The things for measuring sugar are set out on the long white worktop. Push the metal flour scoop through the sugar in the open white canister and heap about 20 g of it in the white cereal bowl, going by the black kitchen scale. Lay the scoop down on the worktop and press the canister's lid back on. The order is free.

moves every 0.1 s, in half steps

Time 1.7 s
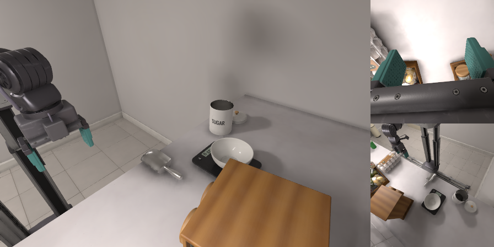C533 R428573333500600500568500573094e405525342

hold
B500502500
B500507500
B500513500
B500520500
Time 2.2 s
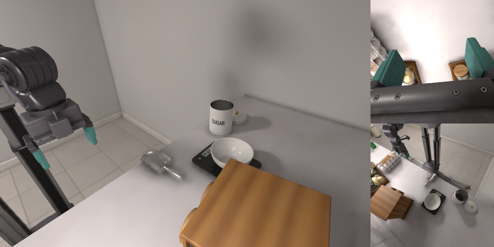C533 R430573335500600500568500573094e406525344

B500528500
B500535501
B501540501
B501546501
B500551500
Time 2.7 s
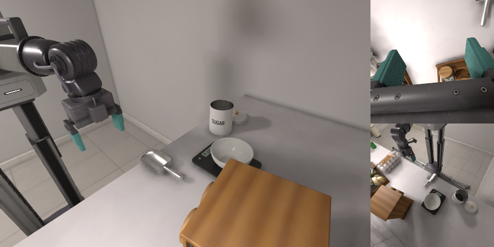C533 R445573350500600500568500573094e419525358

B500556500
B501561500
B501565501
B501568501
B501571501
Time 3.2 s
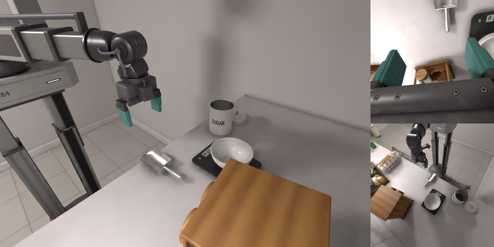C533 R467573375500600500568500573094e442525381

B500574501
B500574501
B501576501
B502577500
B502576500
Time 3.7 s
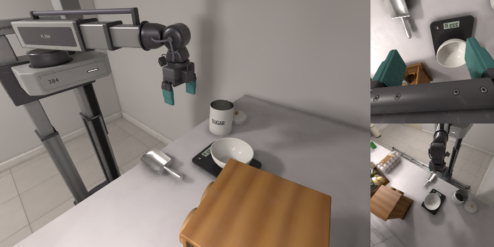C533 R495573403500600500568500573094e469525410

B501575501
B500574501
B501572501
B502569501
B501563501
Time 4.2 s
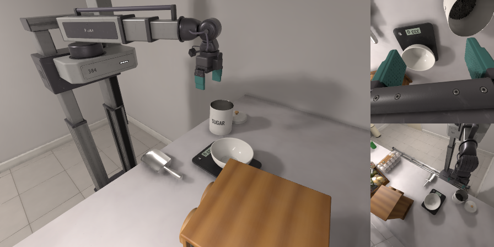C533 R522574431500600500568500574094e495525438

B500559500
B501555500
B502552501
B501546501
B500540500
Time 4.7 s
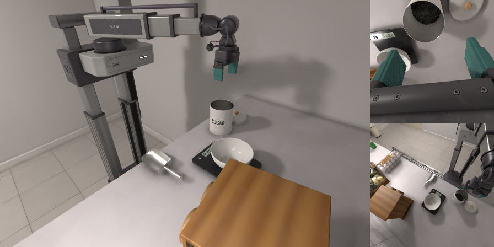C533 R540574451500600500568500574094e515525458

B500533500
B501526500
B501520500
B500513500
B500506501
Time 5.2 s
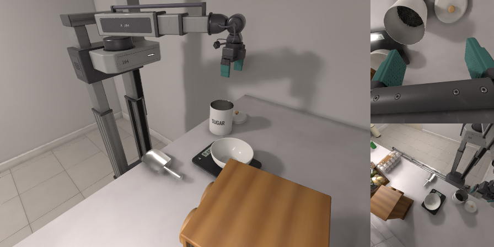C533 R547573459500600500568500574094e524525468

hold
hold
hold
hold
hold
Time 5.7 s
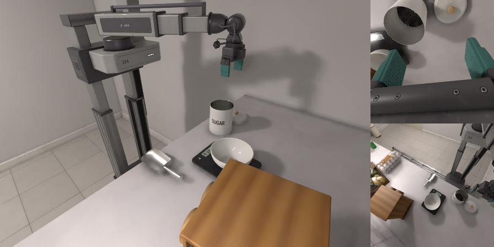C533 R547573459500600500567500574094e524525468

hold
R494500490500508500494
R486500480500520502487
R478500464500532504500
R470500452500542504481
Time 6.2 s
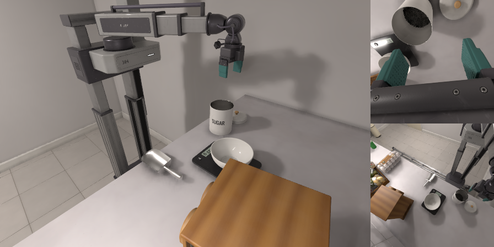C533 R544573454499600500578501562080e523525465

R462500440500554504500
R456500432498564506493
R452500428498568508500
R452500428498568508500
R452500428498568508500
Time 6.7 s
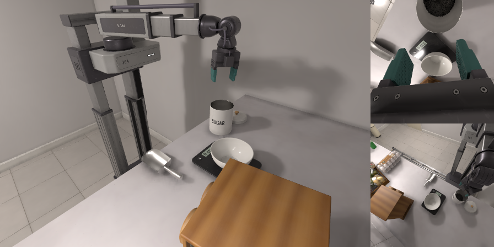C533 R534573439494600501598505517069e515525451

R454500430496568508500
R454500428496570508500
R454498428496570508500
R454498430496568508500
R454498430496568508500
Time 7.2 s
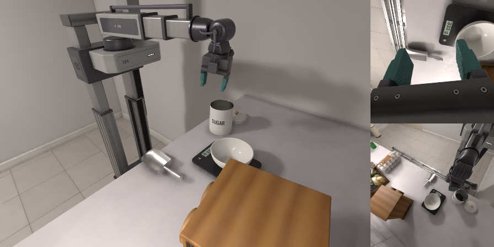C533 R522573421489599504590511458069e508525435

R454500432496568510500
R454500430496568510500
R454498430494568510500
R454498430494568510500
R454498432494568512500
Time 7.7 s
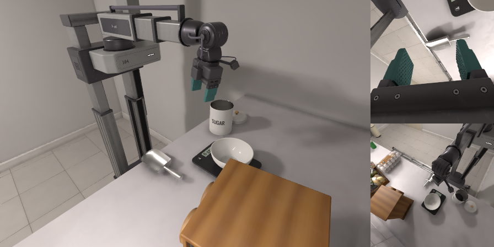C533 R510573402485598509544515412069e501525418

R454498432494568512500
R454498432494568512500
R456496430492568512500
R456496430492566512500
R456498432492566514500
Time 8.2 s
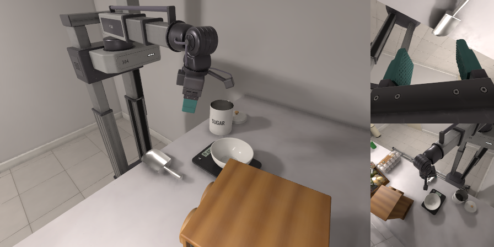C533 R498572385481597514486511402069e493524400

R456498432492568514500
R456498432492566514500
R460496438494558514500
R468498450496548512500
R478498462496536508500
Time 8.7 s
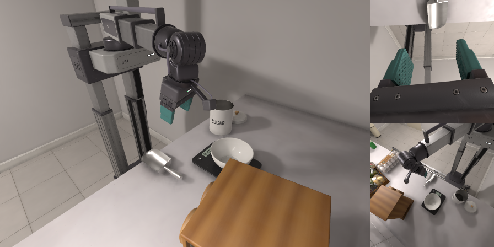C533 R489571370479596519439503421069e487525383

R484500474496526506500
R490500486498514504500
hold
hold
hold
R500502500
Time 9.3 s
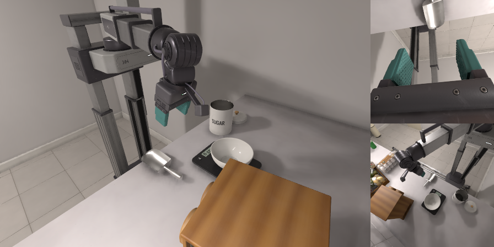C533 R487571367479596520432500427069e485525379

R500510500e502510500
R500522500e502522500
R502536500e502536500
R500548500e500544502
R500556500e498548504
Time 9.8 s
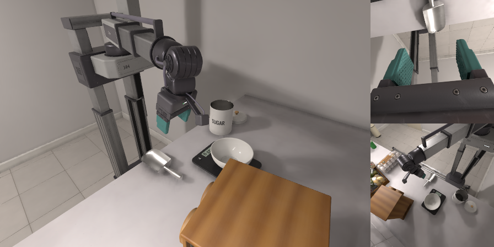C533 R487579367479596520432500426069e485531379

R500562500e496550504
R500562500e498548504
R500562500e498548502
R500560500e500548502
R500558500e500548500
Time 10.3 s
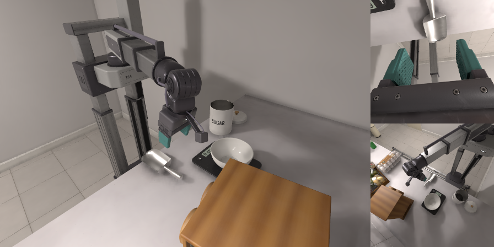C533 R487591367480596519432500426069e485543380

R500562500e500548502
R500560500e500548502
R500558500e500548502
R500560500e500548500
R500560500e500548502
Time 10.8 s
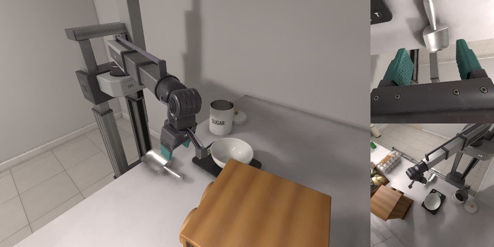C533 R487604367479596519432500426069e485556379

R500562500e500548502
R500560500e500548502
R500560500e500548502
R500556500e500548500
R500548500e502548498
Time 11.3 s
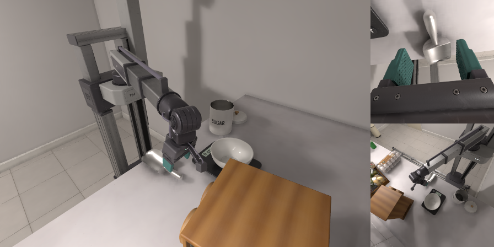C533 R487615367479596519432500426069e485568379

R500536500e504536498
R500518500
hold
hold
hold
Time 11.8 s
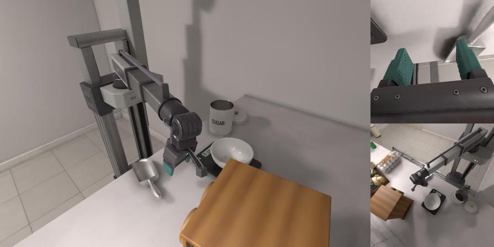C533 R487620367479596520432500426069e485573379

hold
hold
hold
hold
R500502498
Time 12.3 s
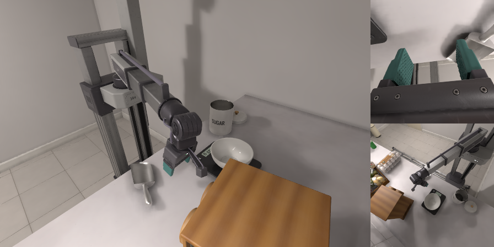C533 R487620367479596520432500426069e485573379

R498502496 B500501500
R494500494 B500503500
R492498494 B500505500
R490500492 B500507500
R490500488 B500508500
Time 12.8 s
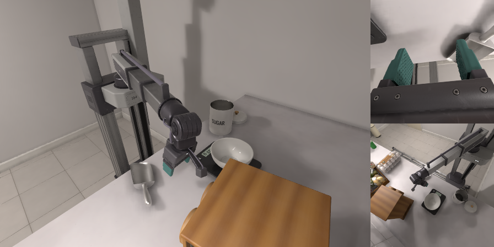C533 R487620367479596520432500426069e485573379

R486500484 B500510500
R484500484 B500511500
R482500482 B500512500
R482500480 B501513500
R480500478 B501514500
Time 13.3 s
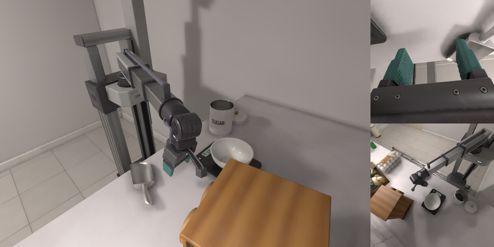C533 R487620367479596520432501426069e486573379

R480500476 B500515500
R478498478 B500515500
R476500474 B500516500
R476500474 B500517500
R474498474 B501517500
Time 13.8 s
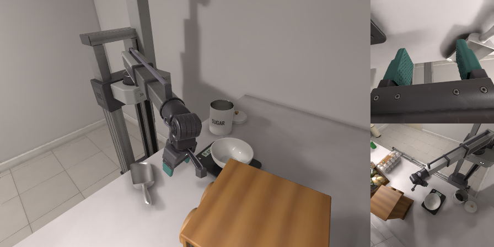C533 R486620367479596520432500426069e487573380

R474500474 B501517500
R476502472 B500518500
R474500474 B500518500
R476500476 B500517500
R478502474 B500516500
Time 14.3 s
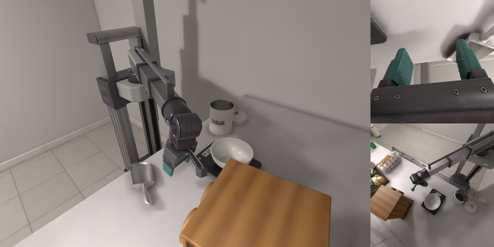C533 R487620367479596520432500426069e488573380

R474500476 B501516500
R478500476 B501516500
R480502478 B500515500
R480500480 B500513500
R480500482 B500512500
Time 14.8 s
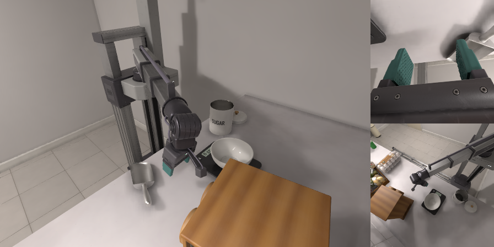C533 R486620367479596520432500426069e489573381

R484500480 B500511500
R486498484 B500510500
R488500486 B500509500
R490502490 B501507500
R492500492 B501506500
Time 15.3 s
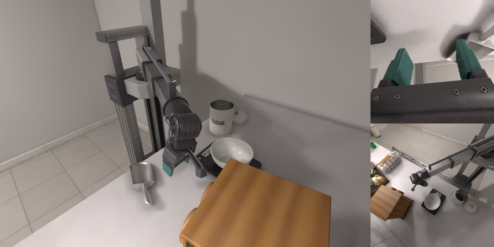C533 R487620367479596520432500426069e489573381

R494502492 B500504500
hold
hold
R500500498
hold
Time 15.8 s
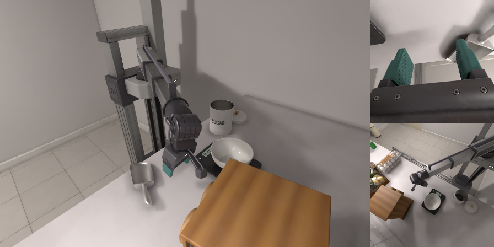C533 R486620366479596520432500426069e489573380

hold
hold
R490500490500506500500
R478500480500512500500
R464500466500520500500
R456500456500526500500
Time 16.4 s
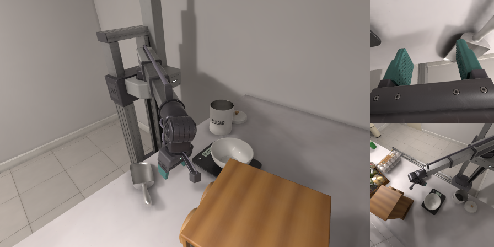C533 R483620364480596521428500430069e485573376

R444500442500534500500
R436500434500538500500
R436500436498538500500
R444500444498532500500
R460500458500524500500
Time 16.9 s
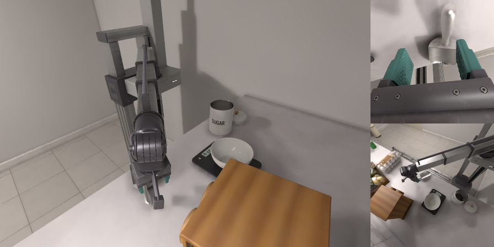C533 R468620348488596526410500456069e470573360

R472500470500516500500
R486500484
hold
R500500500500500502500
hold
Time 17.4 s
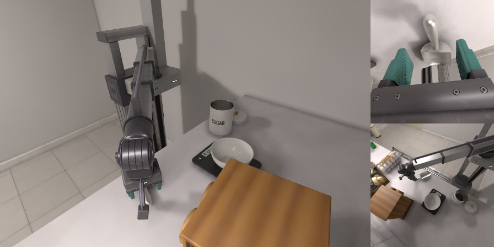C533 R464620344489596527407500463069e466573356

R500500500
R500504500
R500518500e498518500
R500536500e498534500
R500550500e498546502
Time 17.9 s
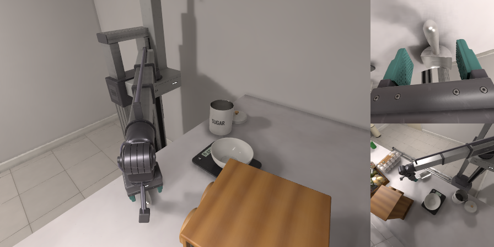C533 R464624344489596527407500463069e466576356

R500558500e498550504
R500556500e498550502
R500550500e498548500
R500534500e500536498
hold
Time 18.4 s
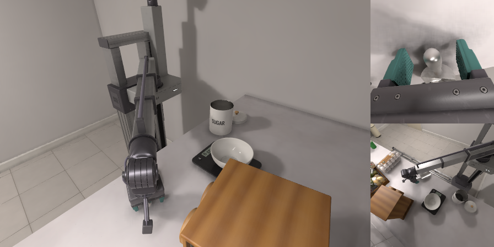C533 R464635344489596527407500463069e466588356

R500500500
hold
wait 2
R498500498500502500488
R498500498500504500460
R498500498500504500460
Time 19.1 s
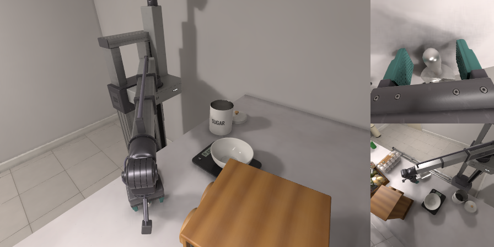C533 R464635344489596527407500464069e466588355

R500500498500502500460
hold
R500500500500500500460
R500500502500500500460
R500500500500500500460
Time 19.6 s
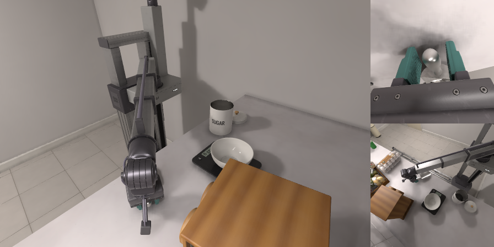C533 R464635344489596527406500465037e465588355

R500500500500500500464
hold
hold
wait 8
R500498500
R500492500e500490500
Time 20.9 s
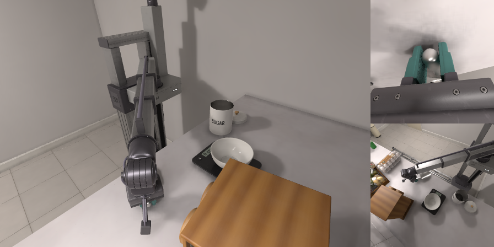C533 R464635344490596527406500465022e465588355

R500480500e500480500
R500468500e500468500
R500456500e500460498
R500446500e500454496
R500438500e502452494
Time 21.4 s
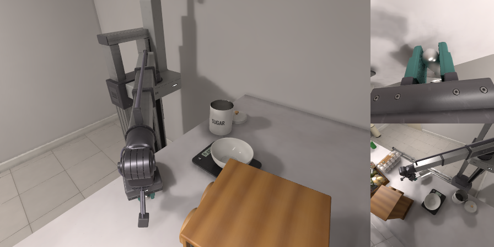C533 R464625344489596528406500465022e465580355

R500438500e502452496
R500438500e500452496
R500440500e500452498
R500438500e500452498
R500440500e500452500
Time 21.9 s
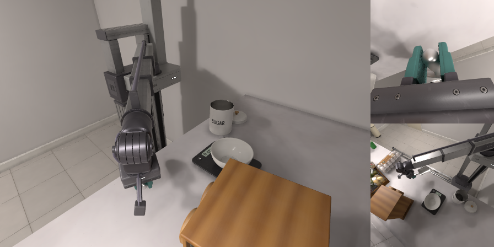C533 R464613344489595529406500465022e466568355

R500440500e500452500
R500440500e500452500
R500438500e500452498
R500440500e500452500
R500438502e500452500
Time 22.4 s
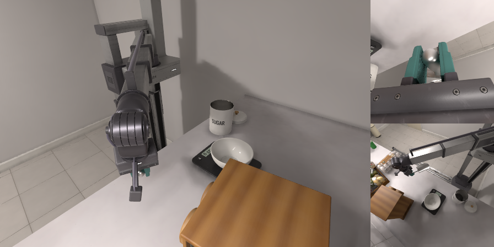C533 R464600344489595528406500465022e466555355

R500438502e500452500
R500438500e500452498
R500438500e500452498
R500440500e500452498
R500440500e500452500
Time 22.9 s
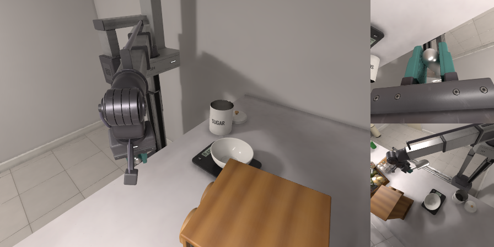C533 R464588344489595528406500465022e466543355

R500446500e498452502
R500456500e498454504
R500470500e498470502
R500486500e500486500
hold
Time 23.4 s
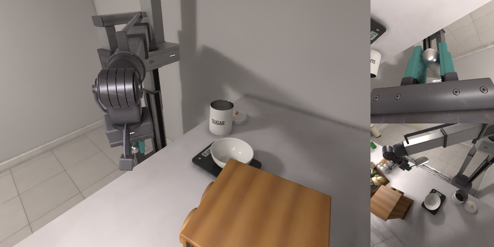C533 R464580344490596527406500465022e465534355

hold
R522500514500496498500
R550502530498492496500
R582502550496488492500
R604502563496486490500
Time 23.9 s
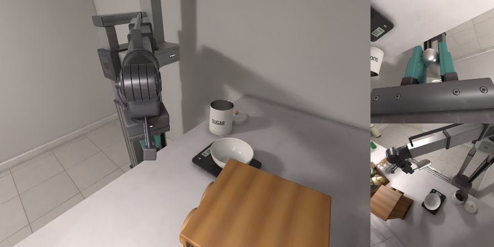C533 R475581350492597525409502460022e472534361

R614502571496486488500
R618502573496484488500
R614502573496484488500
R614502575496484488500
R614502575496484488500
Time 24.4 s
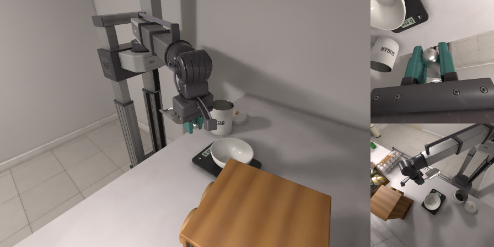C533 R501581367498598520415508449022e494534381

R612500575496484488500
R612500575498484488500
R614500577498482488500
R614500579498482488500
R610500579498482488500
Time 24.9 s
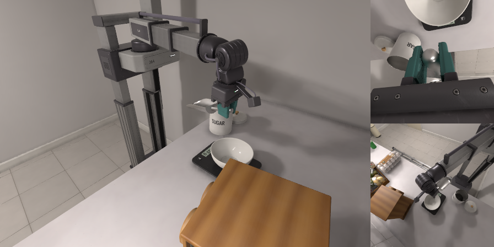C533 R533582388505598517425515435022e515533400

R610500579498484486500
R608500581498484486500
R608500583494484488500
R602500585488484488500
R594500586484484486500
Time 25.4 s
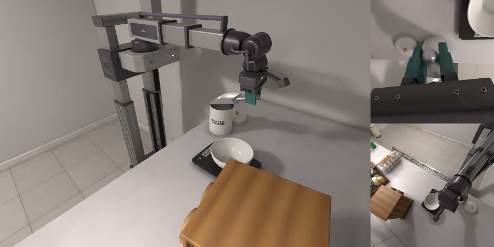C533 R559582409514598511437518424022e535534420

R582498584482482482500
R550494570482478478500
R518492554482476476500
R494488548482476474500
R484484546482476472500
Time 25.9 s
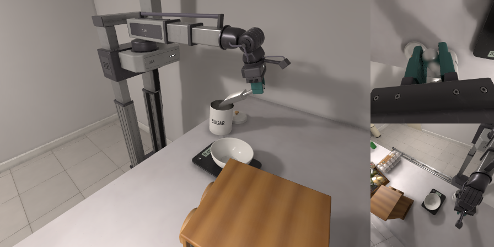C533 R567580425532595500456515411022e535534441

R480482544484476470500
R478478540486476470500
R478476538488476470500
R478474536488476470500
R476470532488478468500
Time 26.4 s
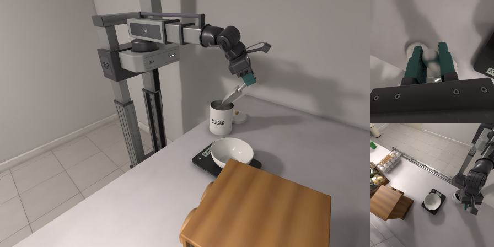C533 R562574435556583498480511403022e519534453

R472466526490482466500
R462460520490488464500
R456454516490494462500
R454450514490498460500
R454446512490500462500
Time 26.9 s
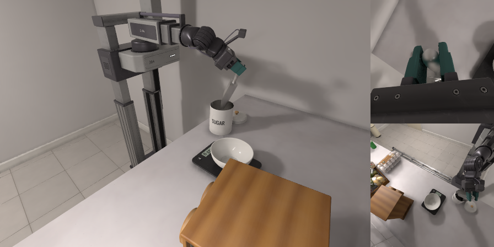C533 R552563439580560496490506401022e500534461

R464454510492500468500
R474466506494500476500
R488482502496500486500
hold
hold
hold
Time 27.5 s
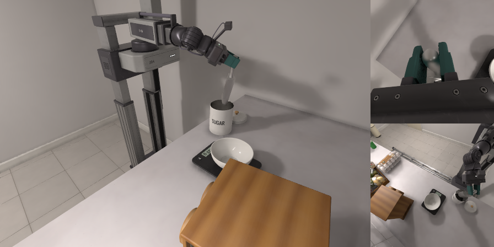C533 R548557440588548493490504401022e491534464

R500504502
R500514500e500514502
R500530500e500530502
R500546500e500542500
R500560500e502548502
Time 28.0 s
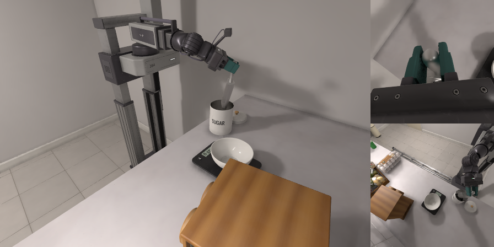C533 R548564441587548493490504401022e491539464

R500560500e502548500
R500558500e502548500
R500556500e500548502
R500554500e500548502
R500554500e500548502
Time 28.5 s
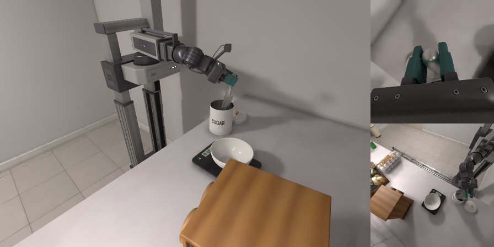C533 R548577440587550493490504401022e491551464

R498548500e498548502
R498536500e496542502
hold
hold
hold
